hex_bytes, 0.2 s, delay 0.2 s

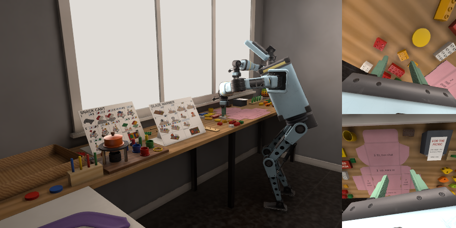R 668 314 2665, 0 100 -1, 58 0 82, 59. L 432 506 2129, 1 100 0, 39 -1 92, 58. Base. Camera 584, -1 22 97, 100 4 0

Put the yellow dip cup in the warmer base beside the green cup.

80080080080080080076480080080080080080078D80D802800
